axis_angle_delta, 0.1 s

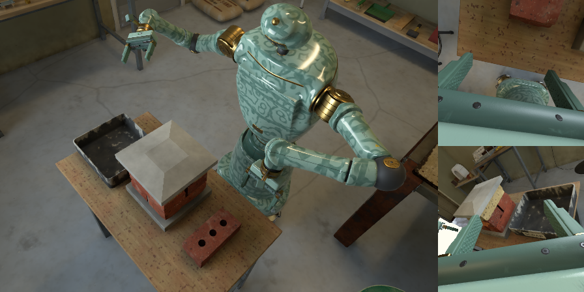R 458 -431 1024, 78 58 -23, 49 -80 -35, 95. L 465 234 853, 22 1 -97, 1 -100 0, 110. Base. Camera 981 447 1762, -49 -39 -78, -70 71 9

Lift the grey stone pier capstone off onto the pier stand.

right position: 0.9 2.9 -1.5; rotation: 0.05 0.56 0.83 16.8; gripper: 9.2
left position: 0.0 0.0 0.0
base: 0.0 0.0 0.0
